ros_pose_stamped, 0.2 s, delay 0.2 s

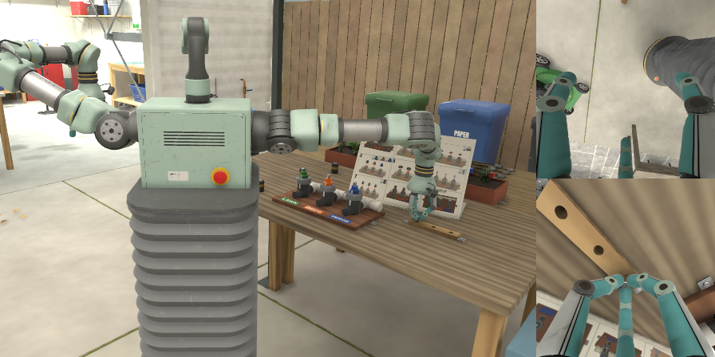R 267 -709 36, 0 0 -100, 43 90 0, 7, tips 0 -12 146, 9 5 146, -10 6 146. L 334 385 313, 0 0 -100, 0 -100 0, 142, tips 0 82 147, 71 -41 147, -71 -41 147. Base. Camera -1133 -149 644, 95 -3 -32, -3 -100 2
right_pose: {position: {x: 0.2665, y: -0.7092, z: 0.0359}, orientation: {x: -0.221, y: -0.975, z: -0.002, w: 0.002}}
right_gripper: {position: 0.0066}
right_thumb: {thumb_x: 0.0000, thumb_y: -0.0117, thumb_z: 0.1460}
right_index: {index_x: 0.0094, index_y: 0.0051, index_z: 0.1458}
right_middle: {middle_x: -0.0099, middle_y: 0.0056, middle_z: 0.1460}
left_pose: {position: {x: 0.3337, y: 0.3846, z: 0.3131}, orientation: {x: 1.000, y: 0.000, z: -0.001, w: 0.000}}
left_gripper: {position: 0.1421}
left_thumb: {thumb_x: 0.0000, thumb_y: 0.0820, thumb_z: 0.1466}
left_index: {index_x: 0.0711, index_y: -0.0411, index_z: 0.1465}
left_middle: {middle_x: -0.0711, middle_y: -0.0410, middle_z: 0.1465}
base: {forward: 0.0000, left: 0.0000, turn_left: 0.000}

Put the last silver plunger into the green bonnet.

right_pose: {position: {x: 0.2771, y: -0.6932, z: 0.0928}, orientation: {x: -0.221, y: -0.975, z: -0.002, w: 0.002}}
right_gripper: {position: 0.0000}
right_thumb: {thumb_x: 0.0000, thumb_y: -0.0014, thumb_z: 0.1408}
right_index: {index_x: -0.0029, index_y: -0.0021, index_z: 0.1379}
right_middle: {middle_x: 0.0032, middle_y: -0.0019, middle_z: 0.1379}
left_pose: {position: {x: 0.3336, y: 0.3848, z: 0.3131}, orientation: {x: 1.000, y: 0.000, z: -0.001, w: 0.001}}
